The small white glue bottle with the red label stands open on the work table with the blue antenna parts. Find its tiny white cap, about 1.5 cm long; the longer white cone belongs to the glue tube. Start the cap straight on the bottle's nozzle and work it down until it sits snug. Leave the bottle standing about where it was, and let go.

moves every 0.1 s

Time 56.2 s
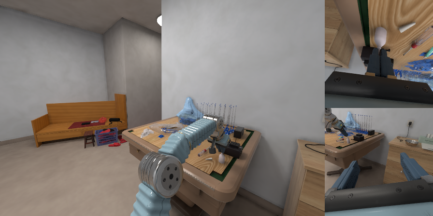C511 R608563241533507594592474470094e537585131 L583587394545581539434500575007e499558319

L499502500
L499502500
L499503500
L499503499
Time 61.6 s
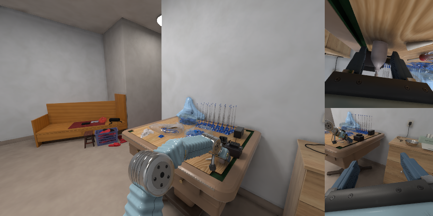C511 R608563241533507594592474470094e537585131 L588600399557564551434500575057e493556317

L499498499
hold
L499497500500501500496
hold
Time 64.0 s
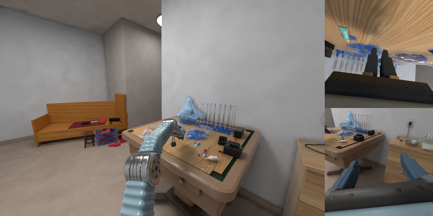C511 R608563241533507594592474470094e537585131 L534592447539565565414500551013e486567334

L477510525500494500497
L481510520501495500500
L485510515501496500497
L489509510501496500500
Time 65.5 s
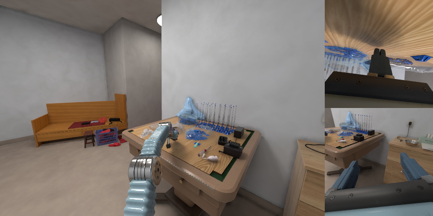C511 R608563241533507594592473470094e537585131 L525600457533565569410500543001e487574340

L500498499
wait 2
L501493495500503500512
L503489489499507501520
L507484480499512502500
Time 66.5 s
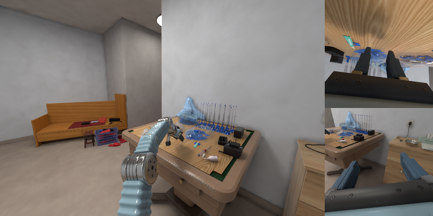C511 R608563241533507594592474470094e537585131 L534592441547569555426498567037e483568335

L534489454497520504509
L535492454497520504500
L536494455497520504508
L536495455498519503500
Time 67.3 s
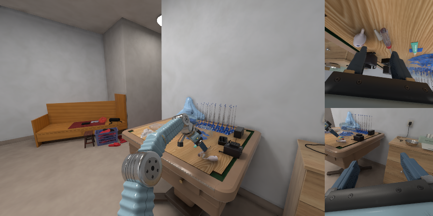C511 R608563241533507594592474470094e537585131 L562590407560577520471498596054e485562328

L526505473498515503500
L522506478498513502500
L517507485498511502500
L512506491499508501500
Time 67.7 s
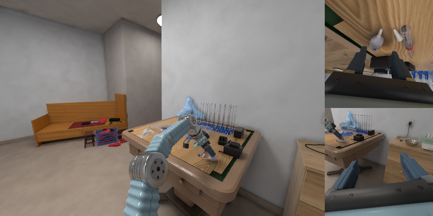C511 R608563241533507594592474470094e537585131 L570593399560579508487499599054e490564330

L507505495499506501500
L503501498
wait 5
L499499500
hold
L499499500
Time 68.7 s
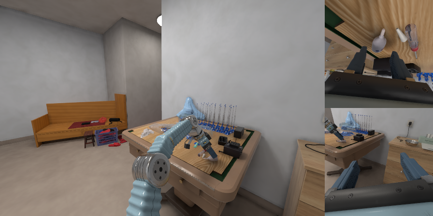C511 R608563241533507594592474470094e537585131 L572594399560580506491500600054e492566332

hold
hold
L501502499
L503506499
L504511499
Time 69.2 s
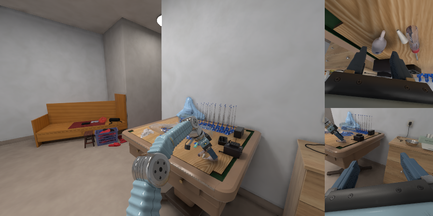C511 R608563241533507594592474470094e537585131 L573596399560580505491500600054e492566332

L503512499
L502511499500501500500
L501509499
L500506499
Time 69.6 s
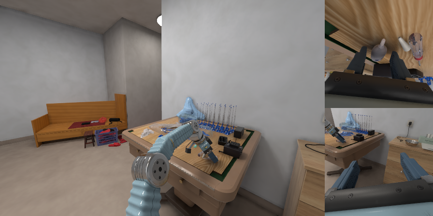C511 R608563241533507594592474470094e537585131 L574601399560580505492500600054e491566332

L500503499
hold
hold
hold
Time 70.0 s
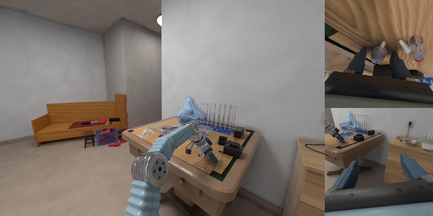C511 R608563241533507594592474470094e537585131 L574602399560580505492500600054e491566332

L499498500500500500495
hold
L499499500500500500495
hold
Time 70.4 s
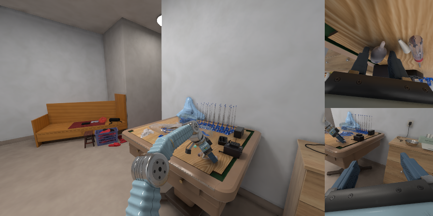C511 R608563241533507594592474470094e537585131 L574602399560580505492500600044e491566332

L499498499500500500495
hold
L500498499500500500495
hold
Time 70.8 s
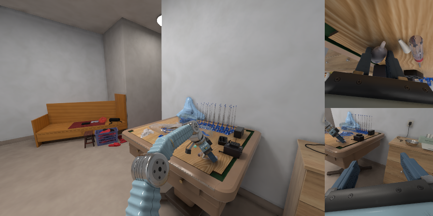C511 R608563241533507594592474470094e537585131 L574602399560580505492500600034e491566332

L500499500500500500495
hold
L499498500500500500495
hold
L499498499500500500495
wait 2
L500499500500500500504
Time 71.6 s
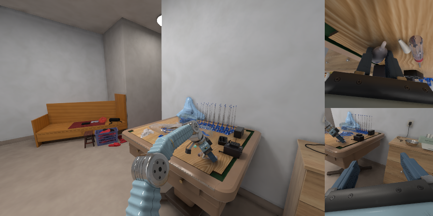C511 R608563241533507594592474470094e537585131 L574602399560580505492500600032e491566332

hold
L499498499
L499495499
L499490499
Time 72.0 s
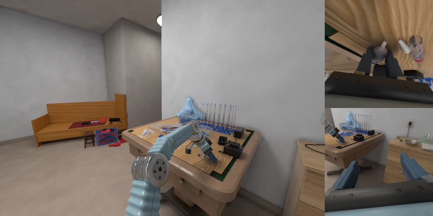C511 R608563241533507594592474470094e537585131 L574602399560580505492500600032e491566332

L500484500
L500480499500499499500
L499482499499496499500
L497486499497493499500
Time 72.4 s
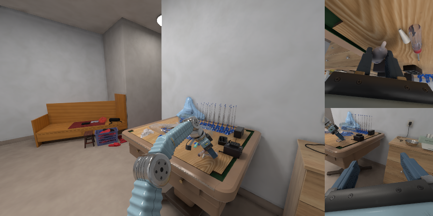C511 R608563241533507594592474470094e537585131 L574596399560580505490501599032e493566332

L494488500494490499500
L493487501493487499500
L491486502492485499500
L490486503491483498500
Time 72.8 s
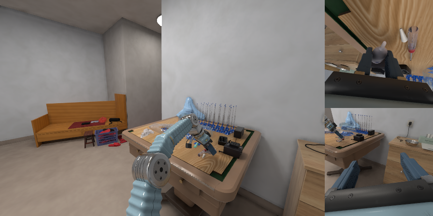C511 R608563241533507594592474470094e537585131 L571591399560580508473510596032e492565331

L489488504491482497500
L489489505491482497500
L488491506491482498500
L488491506491482498500
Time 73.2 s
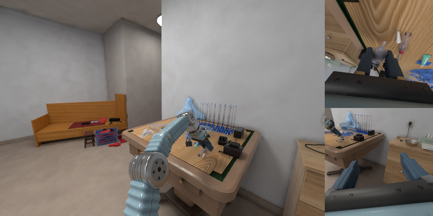C511 R608563241533507594592474470094e537585131 L567587401560579513451523584032e490563329

L487492507491482497500
L487493507491483496500
L487494508491483496500
L487494508491482496500
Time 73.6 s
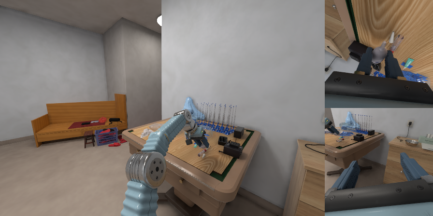C511 R608563241533507594592474470094e537585131 L562585404560578518434536566032e489562328

L487494508491482496500
L487495509491483496500
L488496509491483496500
L488497509491483495500
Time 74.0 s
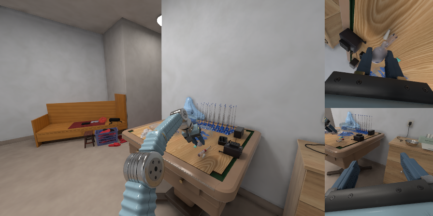C511 R608563241533507594592474470094e537585131 L557584408559577522423547543032e487562327

L487496509491482495500
L487497509491482495500
L488497510491483495500
L488498510491483494500
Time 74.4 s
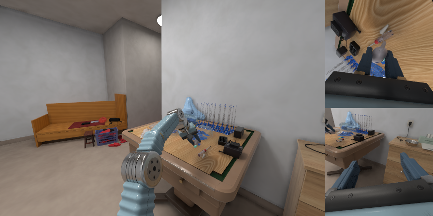C511 R608563241533507594592474470094e537585131 L552583412559576527419556517032e486561327

L487498511491483494500
L488498510492482494500
L488498510492483494500
L488498510492483493500
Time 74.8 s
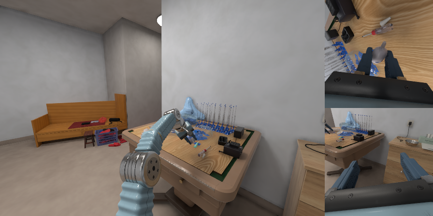C511 R608563241533507594592474470094e537585131 L548583417558575532423563490032e485561327

L488499511491483493500
L489499510491483493500
L489500510492483493500
L489499511492483492500
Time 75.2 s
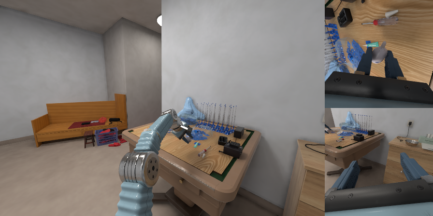C511 R608563241533507594592474470094e537585131 L543584421557574536435567465032e484561327

L489499511492484492500
L490500511491484492500
L489500511492483492500
L489501512492483492500
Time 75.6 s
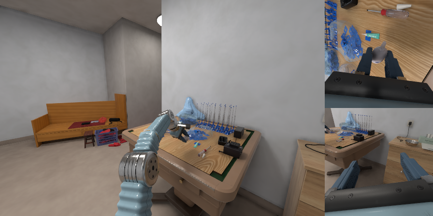C511 R608563241533507594592474470094e537585131 L539584426556572541454568443032e484562328

L490501511492484491500
L490501512492484491500
L491501511492484491500
L491501511492484491500
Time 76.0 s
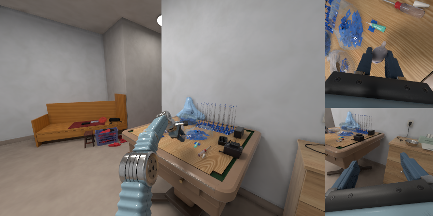C511 R608563241533507594592474470094e537585131 L536585431555570545477565428032e483563329

L490501512492484491500
L491501512492484490500
L491502512492484490500
L491502512493485490500
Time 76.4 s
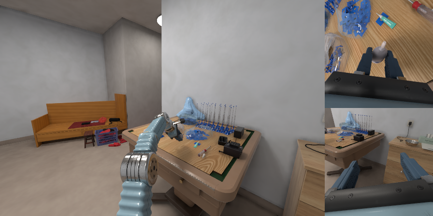C511 R608563241533507594592474470094e537585131 L532587436554568549502557418032e484564331

L492502512493485490500
L492502512492485490500
L492503512492484489500
L492503513493484489500
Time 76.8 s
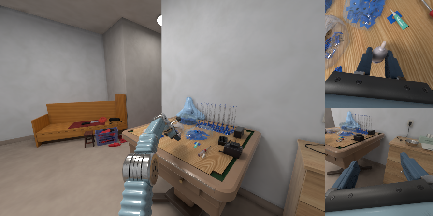C511 R608563241533507594592474470094e537585131 L529588441553566553528545415032e484566333

L493503513493485489500
L494503512493485489500
L494504512493485488500
L494504512493485488500
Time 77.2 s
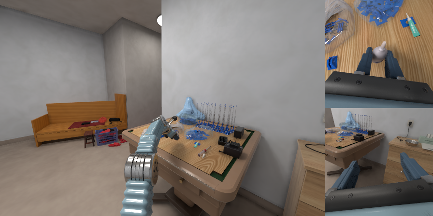C511 R608563241533507594592474470094e537585131 L527591446551564557551531420032e485568335

L494505513492485488500
L496506512493486488500
L496506511494487489500
L496507510495489491500
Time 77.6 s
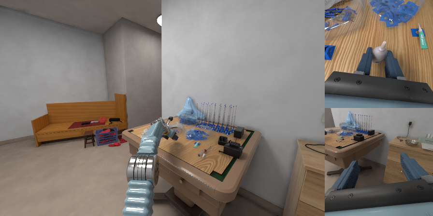C511 R608563241533507594592474470094e537585131 L525594451550562561570513429032e485571338

L497507509496490492500
L499507507496492493500
L500506504497494495500
L500503501498496497500
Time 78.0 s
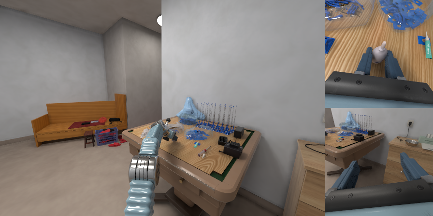C511 R608563241533507594592473470094e537585131 L524597455549561563578502438032e486573339

L500500499499498498500
hold
hold
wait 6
L500499498
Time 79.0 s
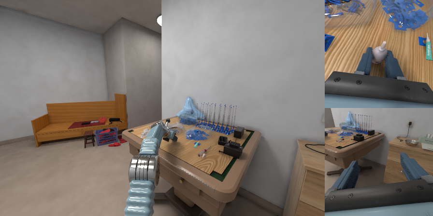C511 R608563241533507594592473470094e537585131 L524598455549560563579500439032e486572339

L499501498
L499502498
L499503498
L500502498
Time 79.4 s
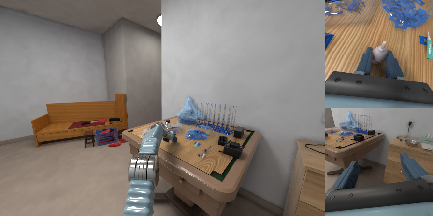C511 R608563241533507594592473470094e537585131 L524599454549560563579500439032e486571338

L500501499
L500500500
hold
L499500499
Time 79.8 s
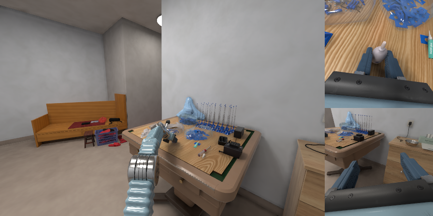C511 R608563241533507594592473470094e537585131 L524600454549560563579500439032e486571338

L499501499
L500498499
hold
hold
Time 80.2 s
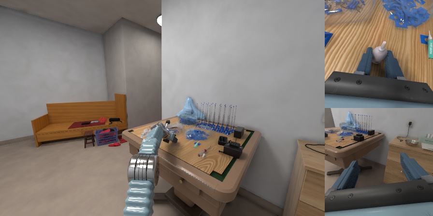C511 R608563241533507594592474470094e537585131 L524600454549560563579500439031e486571338

hold
L499498499
hold
L499498499500500500514
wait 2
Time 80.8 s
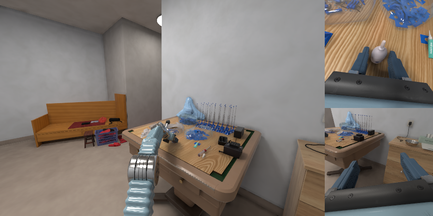C511 R608563241533507594592474470094e537585131 L524600454549560563579500439046e486571338

hold
L500498499500500500513
hold
hold
